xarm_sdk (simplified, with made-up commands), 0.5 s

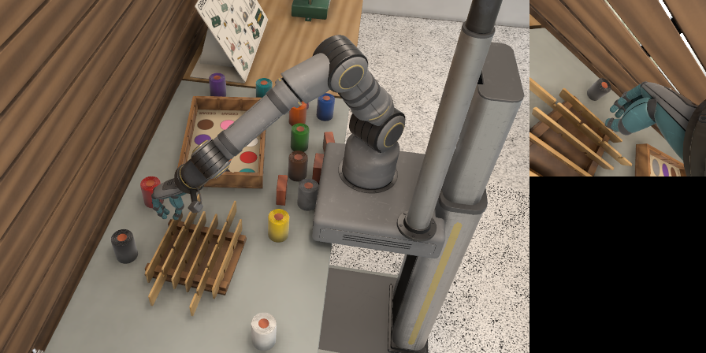R 493 266 947, 0 0 -100, 100 -8 0, 12, tips 13 27 104, 18 52 106, 3 52 105. Base. Camera 137 1010 1878, 13 -69 -71, -98 -19 0
arm.set_servo_cartesian([493.0, 265.5, 946.6, 179.9, -0.1, 85.2])
arm.set_gripper_position(127)
arm.move_thumb(12.8, 27.0, 104.3)
arm.move_index(17.5, 51.8, 105.5)
arm.move_middle(3.5, 51.6, 105.3)
base.move(0.0, 0.0, 0.0)

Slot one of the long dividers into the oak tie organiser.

arm.set_servo_cartesian([491.1, 262.9, 894.9, 179.9, -0.1, 85.2])
arm.set_gripper_position(130)
arm.move_thumb(12.8, 26.8, 104.4)
arm.move_index(18.0, 52.0, 104.9)
arm.move_middle(3.5, 51.8, 105.4)
